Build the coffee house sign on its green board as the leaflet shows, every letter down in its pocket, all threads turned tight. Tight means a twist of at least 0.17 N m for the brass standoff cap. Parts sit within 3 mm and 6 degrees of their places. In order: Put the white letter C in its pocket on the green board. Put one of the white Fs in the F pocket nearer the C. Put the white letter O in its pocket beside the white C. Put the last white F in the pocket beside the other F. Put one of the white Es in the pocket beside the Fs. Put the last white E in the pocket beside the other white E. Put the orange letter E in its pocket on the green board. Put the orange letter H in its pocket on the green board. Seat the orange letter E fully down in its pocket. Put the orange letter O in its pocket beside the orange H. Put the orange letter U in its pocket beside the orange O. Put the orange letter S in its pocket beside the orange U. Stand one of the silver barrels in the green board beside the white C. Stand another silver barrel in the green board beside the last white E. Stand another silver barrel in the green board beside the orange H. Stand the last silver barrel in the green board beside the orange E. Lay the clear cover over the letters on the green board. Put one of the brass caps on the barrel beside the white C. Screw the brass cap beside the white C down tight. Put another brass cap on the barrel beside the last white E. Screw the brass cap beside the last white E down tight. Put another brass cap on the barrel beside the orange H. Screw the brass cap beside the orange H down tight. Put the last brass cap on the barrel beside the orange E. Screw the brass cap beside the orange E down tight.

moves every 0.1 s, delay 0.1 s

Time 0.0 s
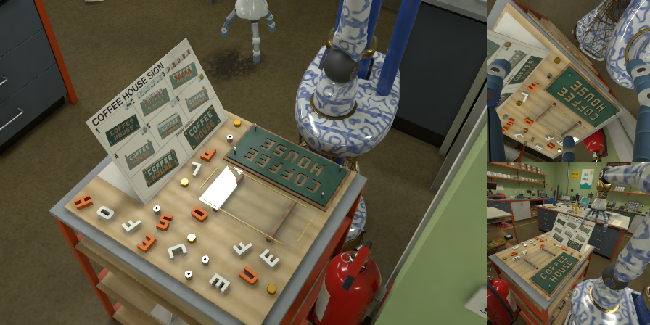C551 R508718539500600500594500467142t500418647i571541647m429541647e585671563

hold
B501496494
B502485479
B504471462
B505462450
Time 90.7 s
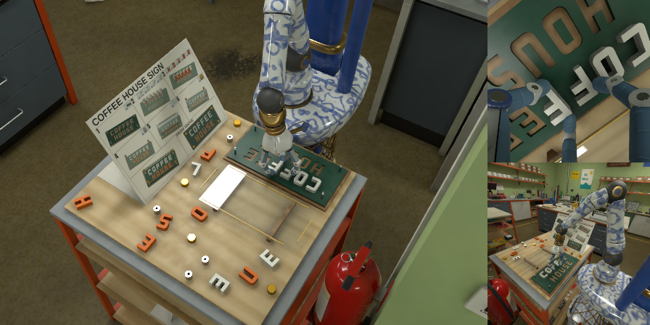C551 R533789478519597487487490401056t500466647i535521646m472518647e530674547

Rt500498500i503502500m498500500
R500499500t500497500i503502500m498501500
Ri501501500m498501500
R500498499500501500500t500497500i499499500m496502500
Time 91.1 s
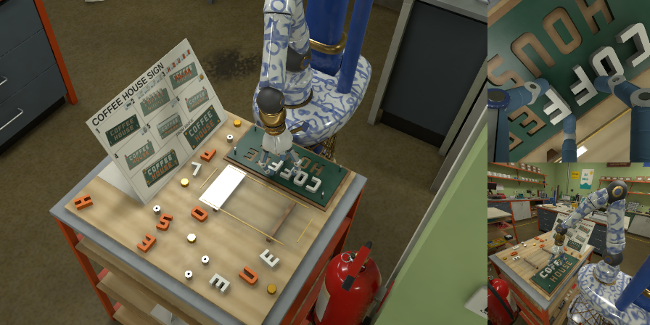C551 R533789478519597487487490401061t500464647i538522646m470519647e530674547

R499493495500504500500i498498500m496501500
R498488488500508501500t500498500i497498500
R496489476501515502500
R494493465501522503500
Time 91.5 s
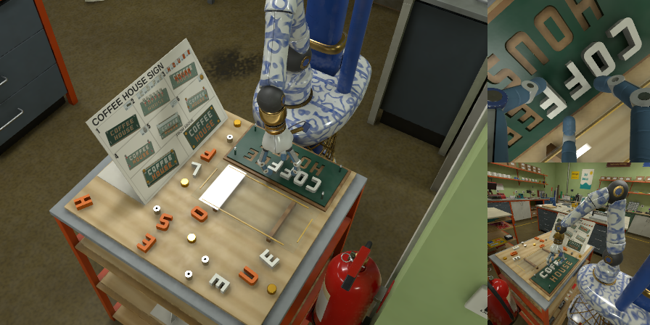C551 R532786476517598486481490402064t500461647i536521646m466520647e531673547

R492497457500527504500
R492497453499530504500
R492497451497531503500
R492498451496532503500
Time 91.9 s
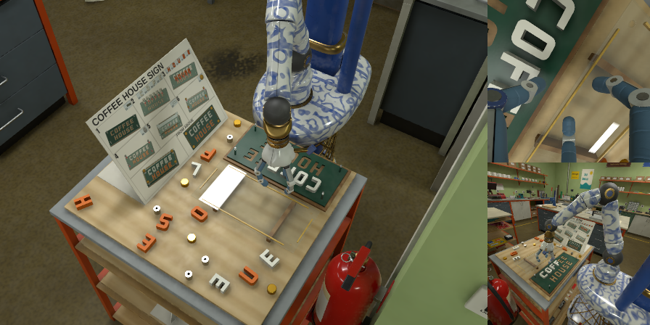C551 R529784458506598483446489417064t500460647i535520646m466520647e529677537

R492497451495532503500
R492497450494532503500
R491497450493531503500
R491498451492531503500
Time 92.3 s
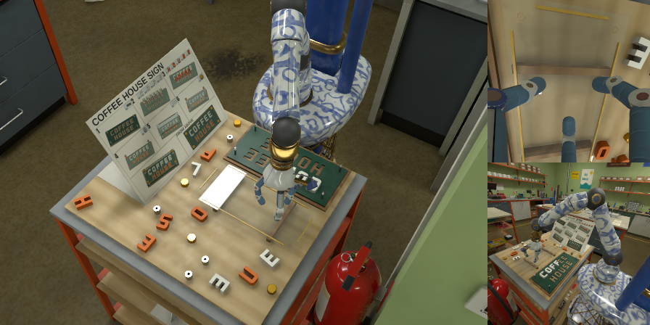C551 R525782436493597478414483452064t500460647i535520646m466520647e532683523

R491498451491531502500
R491498451490530501500
R492499455489527501500
R493500462490523501500
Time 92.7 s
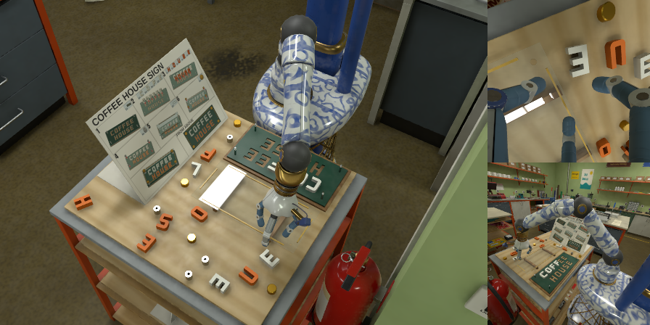C551 R521781415480594473402478498064t500460647i535520646m466520647e539694508

R495503472492517501500
R496507481495511501500
R498505491497505501500
hold
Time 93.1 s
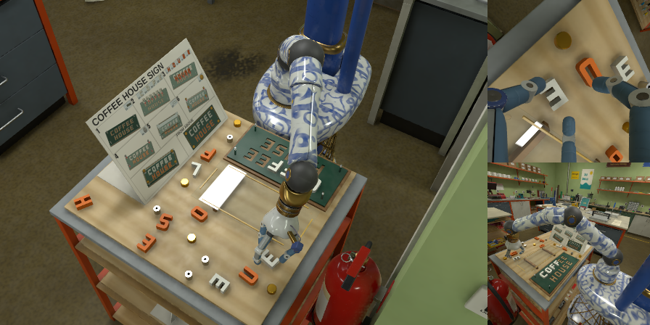C551 R519783402472591470406479526064t500460647i535520646m466520647e543704499

R500500501499500500500
hold
R500501500
R498508501
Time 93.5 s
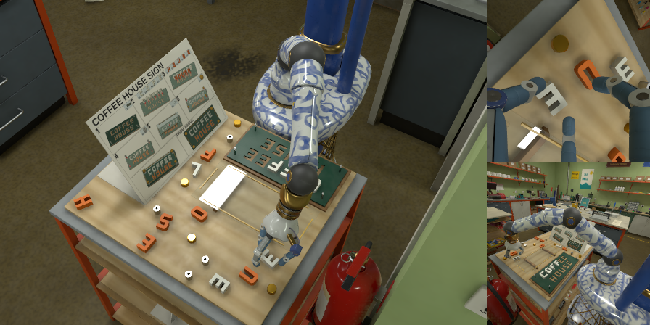C551 R519783401471591469406479528064t500460647i535520646m466520647e543704499

R497516502
R498517502
R499513502
R500507501
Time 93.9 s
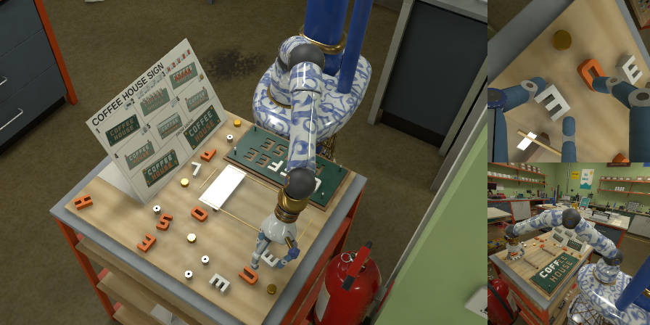C551 R518789402471591469406479527064t500460647i535520646m466520647e543705498

hold
hold
hold
Rt500508500m507496500
hold
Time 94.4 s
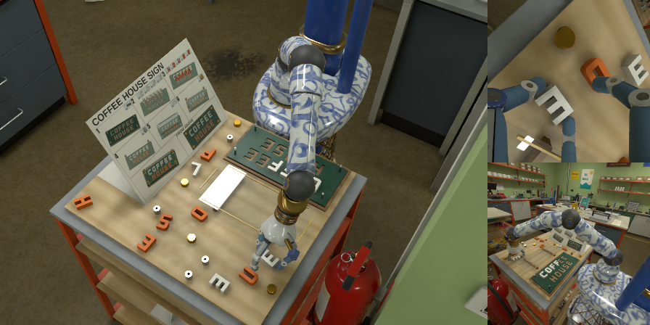C551 R518791402471591469406479527064t500460647i535520646m466520647e543706498

hold
Rt500503500m503498500
Rt500504500m504496499
Rt500505499m505494498
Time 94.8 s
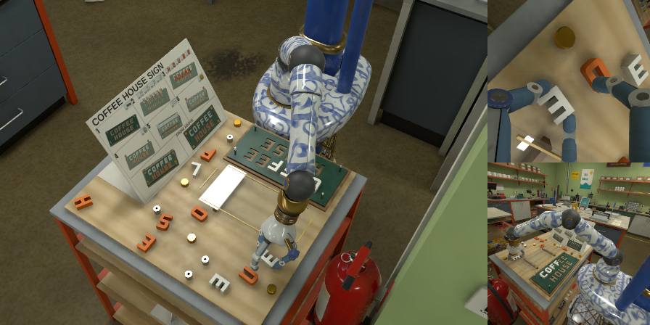C551 R518791402471591469406479527056t500467647i535520646m471518647e543706498

Rt500506499m507493498
Rt500507498m507491497
Rm508490497
Rt500508497m508489496
hold
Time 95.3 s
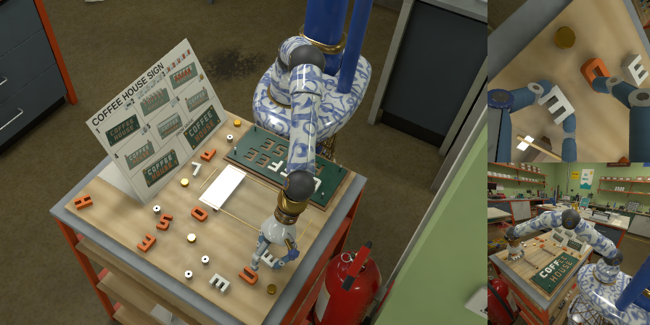C551 R518791402471591469406479527055t500467647i535520646m472517647e543706498

hold
R500491500
R500482503500499500500
R501481515503492500500
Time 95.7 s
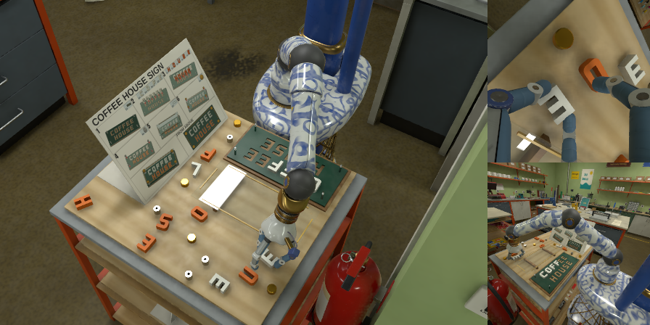C551 R518788402471591469406479527055t500467647i535520646m472517647e543705498

R501486529506483499500
R501492541507476498500
R502497547508472497500
R502499550507470497500
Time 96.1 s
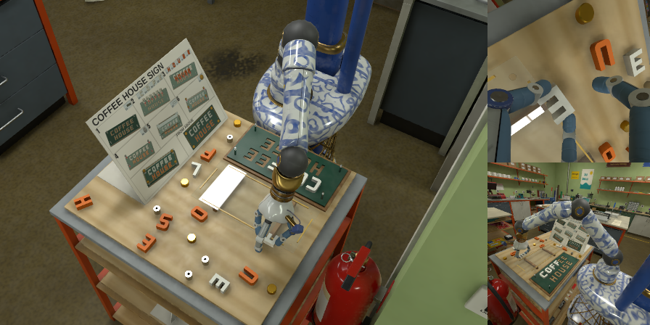C551 R519783416480593470402479499055t500467647i535520646m472517647e539694508

R501499550506469497500e473477537
R501499551505469497500
R502500550504470496500
R502500550503469496500
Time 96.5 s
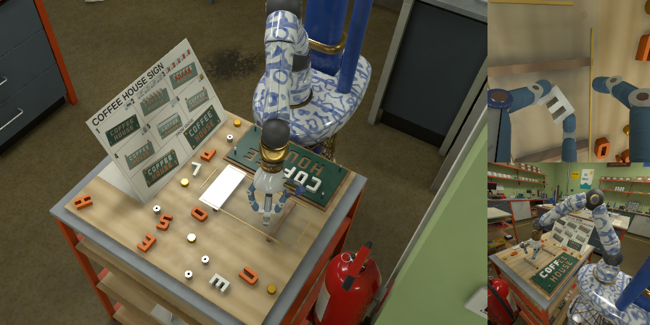C551 R519783437497596471413484454055t500467647i535520646m472517647e529683524

R501500549501469496500
R501501550500469496500
R502501550499469495500
R502500550498470495500
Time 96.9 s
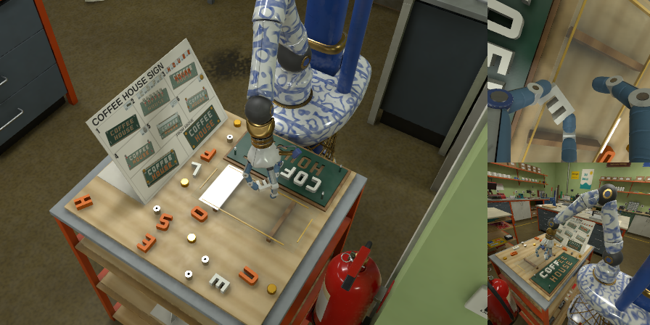C551 R521783459514596474442487420055t500467647i535520646m472517647e523677540

R501500549496470495500
R502501545495472495500
R502502539495476496500
R501505528497483497500
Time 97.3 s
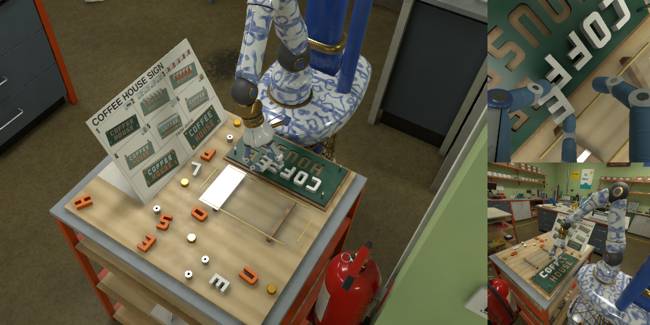C551 R522783479530592477479483404055t500467647i535520646m472517647e524674552

R500508516499490498500
R500507507500495498500
hold
R500500501500500500500
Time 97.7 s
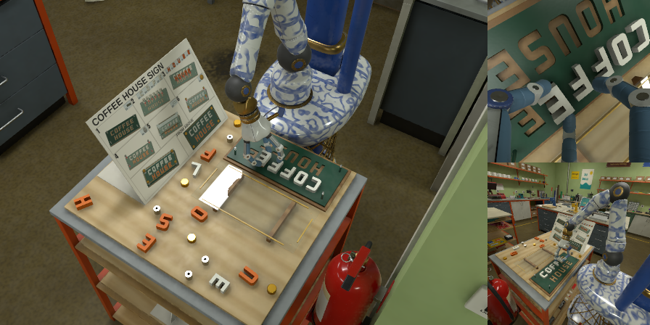C551 R522786485536591479491481402055t500467647i535520646m472517647e522674555

hold
hold
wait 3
R499502500
R500504500
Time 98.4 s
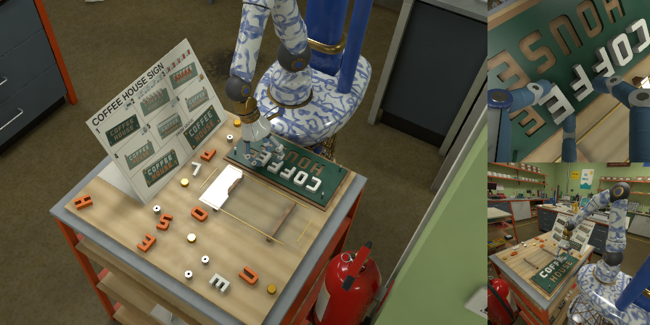C551 R522786486536591479491481402055t500467647i535520646m472517647e522674555

R500505500
R500505500
hold
hold
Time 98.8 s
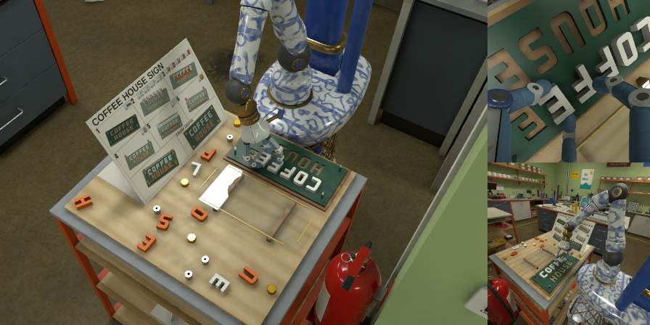C551 R522788485536591479491481402055t500467647i535520646m472517646e520675554

Rt500501500m500498500
Rt500502500
Rt500502500
Rt500502500m500499500
Rt500500499m500499500
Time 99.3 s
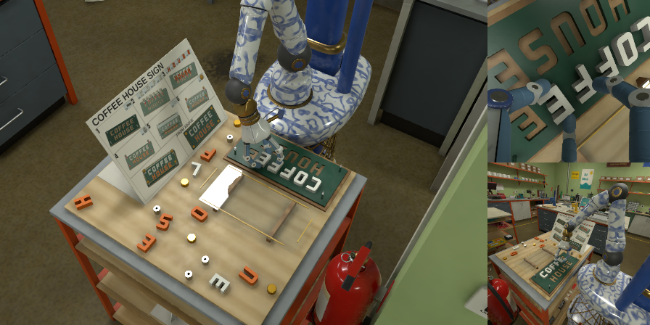C551 R522788486536591479491481402056t500466647i535520646m472517647e520675554

Rt500499499i501501500m499500500
R500499500t500499500i502501500m498501500
Rt500498500i503502500m497501500
Rt500497500i503502500m497502500
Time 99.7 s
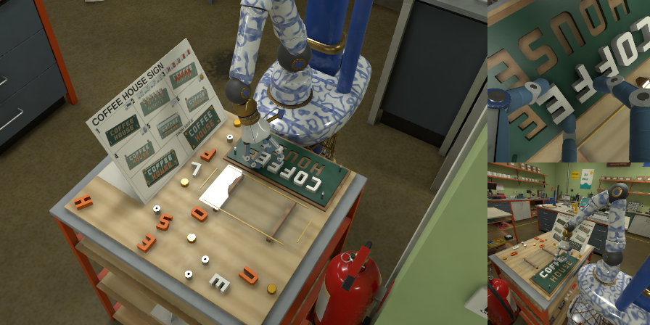C551 R522788485536591479491481402059t500464647i536521646m470518647e520675554

R500499500t500496500i501501500m496502500
R500497499499500501500i499499500
R499490497499499501500t500498500i498498500
R498484493498495502500i497498500
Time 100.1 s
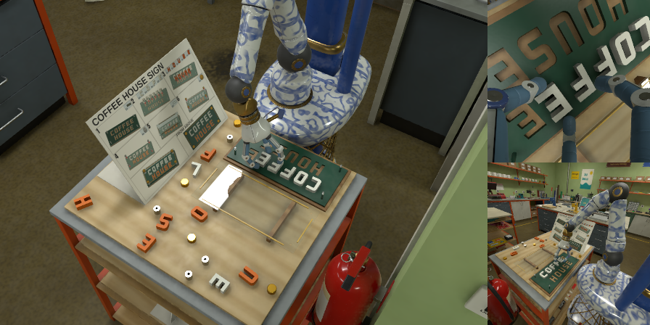C551 R522787485535591478491480402065t500461647i537522646m467520647e521674554

R493486481494487507500m499500500
R489491468490479512500
R486496459488474515500
R486498456488471517500
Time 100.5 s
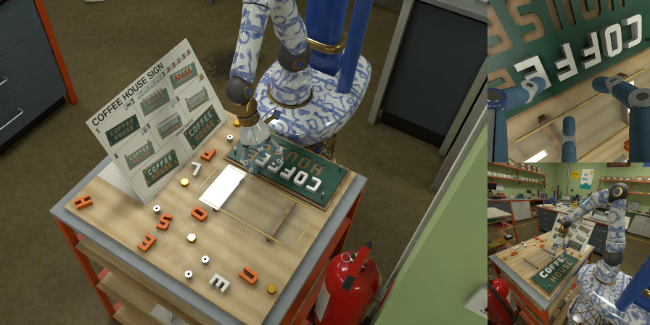C551 R518782475529593476517470406064t500460647i535520646m466520647e521674553

R486498454488470519500
R485498454489470519500
R485499454490470519500
R485499455491470520500
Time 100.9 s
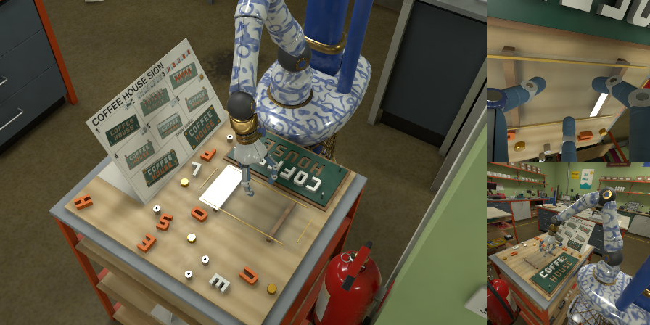C551 R511781455516594471564468431064t500460647i535520646m466520647e513679544

R486499455492470521500
R486499455493471521500
R485499455495471521500
R485499454496470522500
